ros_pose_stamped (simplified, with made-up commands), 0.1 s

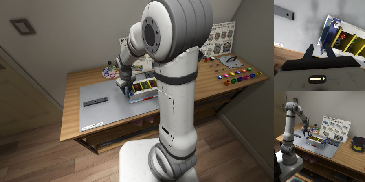R 462 159 122, 0 0 -100, 58 -81 0, 42. Base. Camera 0 142 678, 63 -6 -77, -10 -99 0
pose: {position: {x: 0.4617, y: 0.1593, z: 0.1218}, orientation: {x: -0.952, y: -0.305, z: -0.001, w: 0.000}}
gripper: {position: 0.0416}
base: {forward: 0.0000, left: 0.0000, turn_left: 0.000}

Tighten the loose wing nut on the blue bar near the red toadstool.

pose: {position: {x: 0.4466, y: 0.1384, z: 0.1220}, orientation: {x: -0.952, y: -0.305, z: -0.002, w: -0.001}}
gripper: {position: 0.0417}
base: {forward: 0.0001, left: 0.0000, turn_left: 0.000}
